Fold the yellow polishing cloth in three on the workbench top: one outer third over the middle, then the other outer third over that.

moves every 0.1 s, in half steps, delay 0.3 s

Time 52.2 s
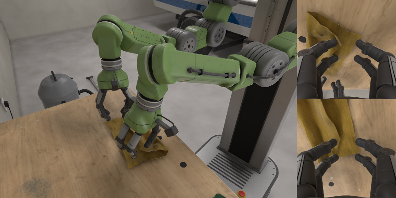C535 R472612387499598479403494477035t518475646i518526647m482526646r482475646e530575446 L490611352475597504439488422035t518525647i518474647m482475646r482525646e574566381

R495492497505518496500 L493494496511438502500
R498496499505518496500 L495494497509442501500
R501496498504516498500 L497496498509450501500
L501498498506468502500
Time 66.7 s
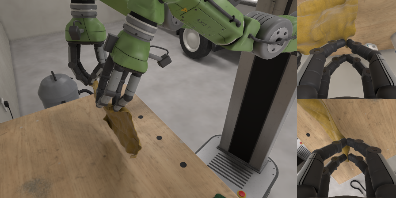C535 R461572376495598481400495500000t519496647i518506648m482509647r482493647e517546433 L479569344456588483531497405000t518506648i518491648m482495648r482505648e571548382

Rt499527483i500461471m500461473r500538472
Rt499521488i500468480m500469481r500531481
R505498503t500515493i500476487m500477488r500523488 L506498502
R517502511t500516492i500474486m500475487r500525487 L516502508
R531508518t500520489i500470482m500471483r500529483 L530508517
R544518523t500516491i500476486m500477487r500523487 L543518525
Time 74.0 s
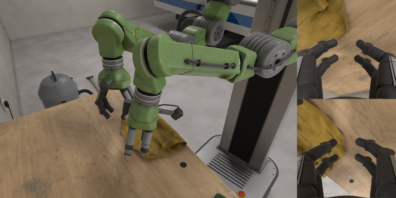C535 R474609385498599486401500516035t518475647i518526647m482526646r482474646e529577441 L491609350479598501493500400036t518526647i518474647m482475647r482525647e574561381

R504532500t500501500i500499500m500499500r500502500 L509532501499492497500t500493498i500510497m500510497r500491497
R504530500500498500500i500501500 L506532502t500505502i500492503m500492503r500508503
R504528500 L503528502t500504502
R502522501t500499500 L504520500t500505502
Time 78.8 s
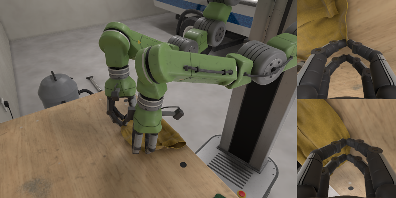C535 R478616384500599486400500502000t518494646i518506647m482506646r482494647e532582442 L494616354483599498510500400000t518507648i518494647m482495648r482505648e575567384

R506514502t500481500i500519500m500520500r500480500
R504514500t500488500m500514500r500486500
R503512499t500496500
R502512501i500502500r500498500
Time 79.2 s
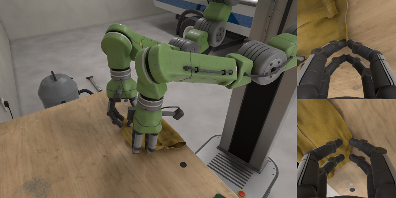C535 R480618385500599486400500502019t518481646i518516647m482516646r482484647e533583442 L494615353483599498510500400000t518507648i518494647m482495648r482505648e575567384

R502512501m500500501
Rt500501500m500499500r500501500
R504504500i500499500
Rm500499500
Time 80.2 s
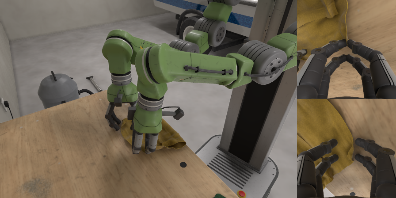C535 R480621384500599486400500502033t518476646i518524647m482525646r482474646e533585443 L494616353483599498510500400000t518507648i518494647m482495648r482505648e575567384

R509504501t500505500i500495500m500496500r500504500
R509504501t500505501i500495500r500504501
R511504502t500505500i500494499m500496500
R512504500t500505500i500494500m500496501r500504501
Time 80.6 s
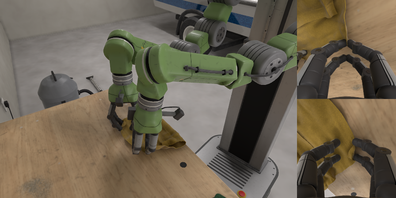C535 R481621384499599486400500502020t518482646i518518647m482522646r482480646e534586443 L494616353483599498510500400000t518507648i518494647m482495648r482505648e575567384

R509504501t500506500i500495500m500496501r500504501
R509504501t500505500i500495500m500495500r500504500
R511504502t500505500i500495500m500494500r500505500
R512504500t500506500i500495500m500494500r500506500
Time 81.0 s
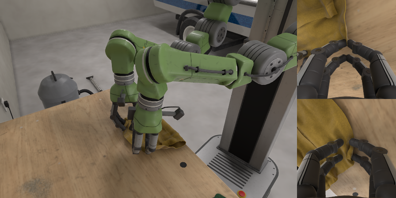C535 R482621384499599486400500502007t518488647i518512646m482519646r482484646e535586443 L494615353483599498510500400000t518507648i518494647m482495648r482505648e575567384

R511504502t500506500i500494500m500495500r500505500
R509504501t500507499i500493499m500494500r500505500
Rt500504498i500496498m500494500r500505500
Rr500505500
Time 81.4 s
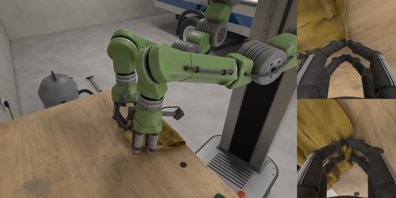C535 R483621384499599486400500502000t518493648i518508648m482514647r482489647e535587443 L494616353483599498510500400000t518507648i518494647m482495648r482505648e575567384

Rm500494500r500506500
Rm500493499r500507499
Ri500496499m500492499
Rt500508496i500489495m500488495r500511495
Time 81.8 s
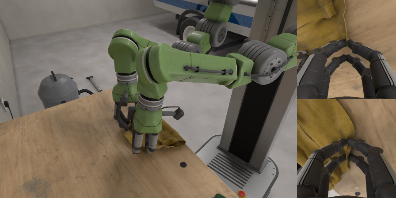C535 R484621384499599486400500502000t518494648i518509648m482511648r482493647e536587443 L494615354483599498510500400000t518507648i518494647m482495648r482505648e575567384

R504504500t500520489i500473485m500472484r500527484
R504500500t500530481i500459472m500459471r500540470
R504492500t500533477i500456466m500455466r500544464
R504484500r500544465
R503480502t500529479i500459468
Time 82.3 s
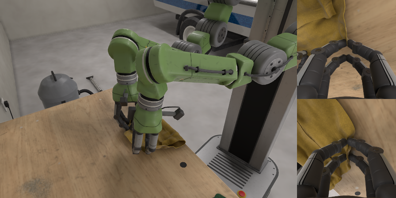C535 R484620384500599486400500502000t518495648i518509648m482510648r482494648e536587443 L494616353483599498510500400000t518507648i518494647m482495648r482505648e575567384

R503478502t501524485i500464476m500462475r500538474e498482499 Le498498499
R503482502t501519490i500472484m500469483r500530482
R503486499t500515492i500478488m500475487r500524486
R503492499t500515492
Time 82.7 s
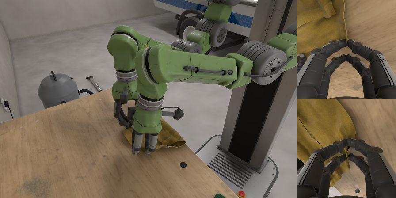C535 R484618384500599486400500502000t518498646i518507647m482510648r482494648e535585443 L494615353483599498510500400000t518507648i518494647m482495648r482505648e575567384

hold
hold
hold
R493500496499496502500 L492498495497504505500
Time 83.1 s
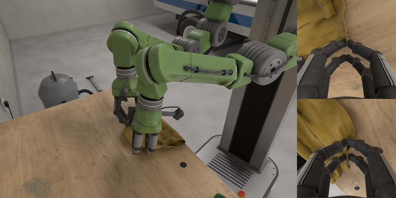C535 R484616384500599486400500502000t518497647i518507647m482510648r482494648e535583443 L494616353483599498510500400000t518507648i518494647m482495648r482505648e575568384

R483500489498490503500 L480500487494508510500
R475500484497484505500 L473500483491514514500
R475500484497480505500 L475500484491518514500
R485500490496470507500 L483496489493528512500
R495498497495460508500 L497494498493536507500
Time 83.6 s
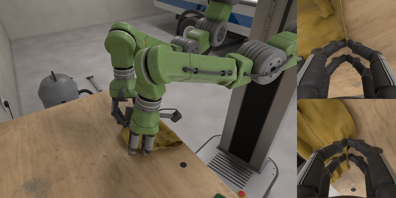C535 R481616383499599485400499497000t518497647i518507647m482510648r482494648e534583442 L491616352479598496506497400000t518507648i518494647m482495648r482505648e575567384

R507496504496450510500 L509486508493544503500
R516494508498446511500 L520478517494548498500
R521496511498444511500 L527478522495552497500
R523496512499444509500 L530482524494554494500t501481490i500525486m500527485r500473484
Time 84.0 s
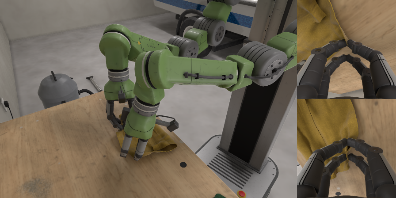C535 R478616381499598482404494474000t518497647i518507647m482510648r482494648e532582441 L487615350472596497485492401000t518507647i518494647m482495648r482505648e575567383

R520498513501446510500 L533486523490556496500t501482491i500524487m500525486r500474485
R519498512501450510500 L534490524488556497500t501481490i500525486m500527485r500473484
R517500511502454508500t500517491i500475487m500473486r500526485 L539494525486556500500t501478488i500529483m500531481r500469481
R517498511502458508500t500520488i500471483m500469482r500530481 L542496527485554502500t501475485i500533479m500535477r500465476
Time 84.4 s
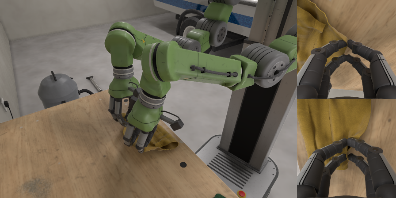C535 R482616383499598481424487436000t518497647i518507647m482510648r482494648e535583444 L493611355474597502446488417000t518507647i518494647m482495648r482505648e578570383

R517500511501466506500t500522486i500468479m500465478r500534477 L544504528487548501500t501472483i500536475m500538473r500462472
R517500511500474504500t500525484i500464476m500462475r500538474 L541508526490540501500t501469480i500539471m500541469r500459468
R514502509501484503500t500527482i500461472m500458471r500541470 L535516520493530500500t500471482i500538473m500540471r500460470
R510502506501490503500t500529479i500458467m500456466r500543465 L530520517496524500500t499475486i500532479m500534477r500466477
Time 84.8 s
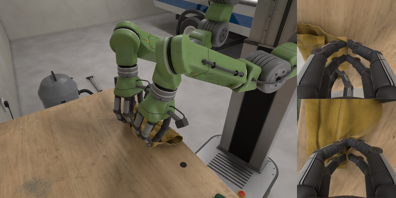C535 R485616385499598481445484418000t518497647i518507647m482510648r482494648e537583446 L499610359474597502422480440000t518506647i518495647m482495648r482504648e582576386

R508500505502492501500 L525520513496518500500t499481490i500525486m500527484r500473484
R508500505i500458468m500456467 L520518510497512501500t499482491i500522488m500524486r500475486
R507498504500498500500t501529480r500543466 L515512507498506499500
hold
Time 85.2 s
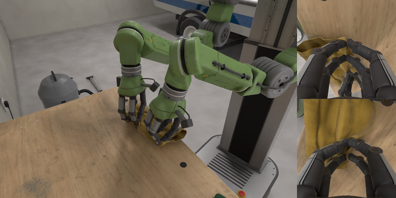C535 R487616386499598481455483412000t518498646i518507647m482510648r482494647e539584447 L506614363474597503412478459000t519506648i518495647m482495648r482504648e588582389

R502498501 Lm500525486
hold
hold
hold
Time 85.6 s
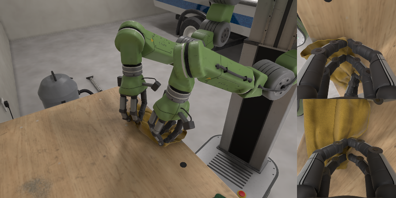C535 R488616387499598481457483412000t518498646i518507647m482510648r482494647e540584448 L508616364475597502410477463000t520506648i518495647m482495648r482505648e590585390

hold
L500498500
hold
hold
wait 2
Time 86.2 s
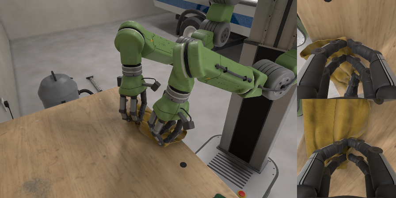C535 R487617387499598481457483412000t518498646i518507647m482510648r482494647e540584448 L508616364475597502410477462000t519506648i518495647m482495648r482505648e590585390

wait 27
R496498495500508500500 L490498489503488502500
R486498491499518497500 L473498478506474502500
R483498489500524496500 L466498471506466502500
R482498491500526496500 L465496473506464502500t499481490i500525486m500527484r500473484
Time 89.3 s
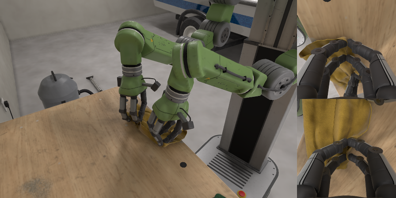C535 R487617387499598481457483412000t518498646i518507647m482510648r482494647e540584448 L507616364475597502410477462000t519506648i518495647m482495648r482505648e590585390

R483496489500526496500e484488488 L465496473508464503500t499478488i500529483m500531481r500469481
R485494490498526496500e486484491 L465492473508466503500t499479489i500528484m500529483r500470482
R486494491498526496500 L468492472506466502500t500478488i500529483m500531481r500469481
R486494491500528496500 L468490472506466502500t500475485i500533479m500534477r500465477
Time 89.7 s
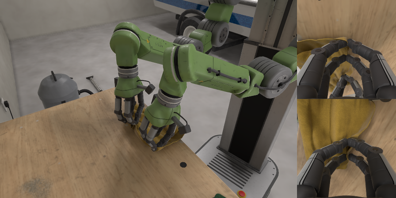C535 R484617385499598482444485419000t518498646i518507647m482510648r482494647e537583446 L501616359474597501420479444000t519506648i518494647m482495648r482505648e585581387

R486492491500528496500 L469490474508466503500t500472483i500536475m500538473r500462473
R488490493499526494500 L471486475508468503500t500470480i500539471m500541469r500459468
R493488496499520497500 L480480480504476500500t500471481i500538473m500540471r500460470
R500484500 L492472490t500470480i500539471m500541469r500459468
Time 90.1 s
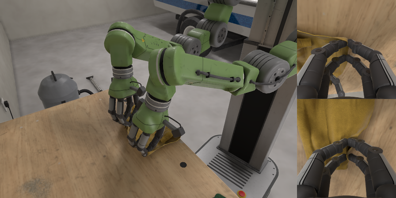C535 R480616383499598481429486431000t518498646i518507647m482510648r482494647e534581444 L493615353473596500436482425000t519506648i518494647m482495648r482504648e579573384

R511480505499498502500 L511468505500506500500t500471481i500538473m500540471r500460470
R520480510499490502500 L526468514497520501500t500477487i500531481m500532480r500467479
R525482513501486503500 L537470521496528500500t500481490i500525486m500526485r500473484
R526484514501484503500 L538474522494530498500t500478488i500529483m500530481r500469481
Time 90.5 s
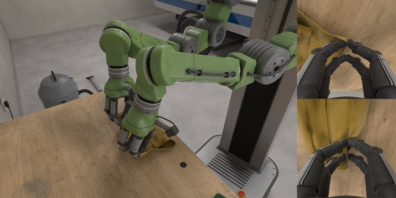C535 R478613382499598482420488442000t518498646i518507647m482510648r482494647e533579443 L488611349473596499450485415000t519506648i518495647m482495648r482504648e575565381

R527488517501482503500 L537480524495530497500t500475485i500532479m500534477r500465476
R527492517501482503500 L539488525495530497500t500472482i500536475m500538473r500462472
R527496517501484503500 L539494525496528500500t500475485i500532479m500534477r500465476
R527498517501486503500 L538498522496526500500t500472483i500536476m500538474r500462473
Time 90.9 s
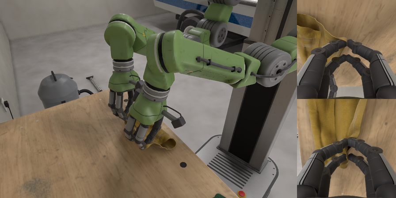C535 R482610384499598481425487435000t519498646i518507647m482510648r482494647e535579444 L494606353473596501437483424000t518506648i518495647m482495648r482505648e578569383

R526500514501488503500 L537502521496522500500t500470480i500539471m500541469r500459468
R523502512501490503500 L533504519496518500500t501471481i500538473m500540471r500460470
R521506511502492501500 L530508517496516500500t501475485i500532479m500534477r500465476
R519506512502492501500 L525508513496512500500t501481490i500525487m500527485r500473484
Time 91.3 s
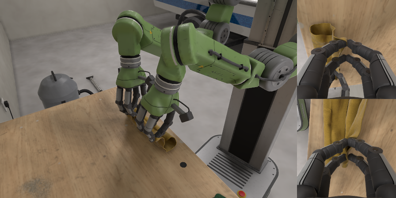C535 R487610387499598481433485427000t519498646i518507647m482510648r482494647e539580448 L501604358474597503423481439000t518506648i518495647m482495648r482504648e583574385

R512502507 L516504508498508499500t501482491i500522488m500524486r500475486
hold
R502498501
L502500501
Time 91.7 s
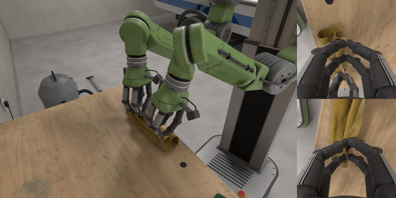C535 R491611390499598481438485423000t519498646i518507647m482510648r482494647e542582450 L507606361474597502417479449000t518506648i518495647m482495648r482505648e587578388

hold
Li500523488
hold
hold
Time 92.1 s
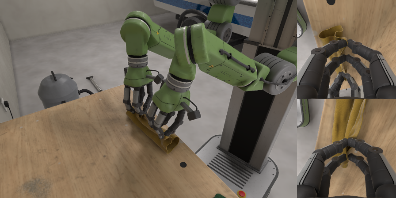C535 R492611390499598482439485422000t519498646i518507647m482510648r482494647e543582450 L507606361475597503416479450000t518506648i518494647m482495648r482505648e587578388

Li500524487
hold
Lt500482490i500525486m500526485r500474485
Lt500483491i500524487m500525486r500475486
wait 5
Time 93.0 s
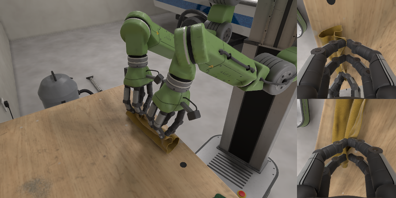C535 R492611390499598482439485422000t519498646i518507647m482510648r482494647e543582450 L507606361475597503416479450000t519505647i518493648m482495648r482505648e587578388

Lt500482490i500527485m500527484r500473484
Lt500484491i500525486m500525486r500475485
Lt500482490i500527485m500527484r500473484
Lt500483491i500525486m500525486r500475485
Lr500475486
Li500525487
hold
hold
hold
hold
Li500525486
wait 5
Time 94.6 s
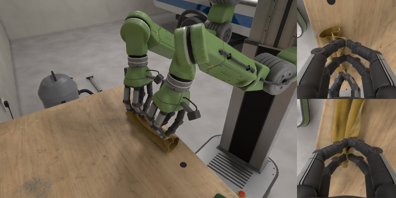C535 R492611390499598482439485422000t519498646i518507647m482510648r482494647e543582450 L507606361475597503416479450000t518505647i518493648m482495648r482505648e587578388

hold
hold
Lt500482491i500527485m500527485r500473484
Lt500484492i500525487m500525486r500475486
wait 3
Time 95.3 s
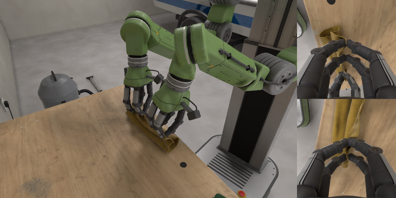C535 R492611390499598482439485422000t519498646i518507647m482510648r482494647e543582450 L507606361475597503416479450000t518505647i518493648m482495648r482505648e587578388

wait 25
R494500494498504499500 L488500490499494502500
R486500489498506499500 L471500482501488503500
R480500487501508498500 L461500475502486501500
R480500487501508498500 L461502475502486501500t500480489i500528484m500529483r500471482
R480500487500508500500 L463500476501486503500t500477487i500532480m500533479r500467479
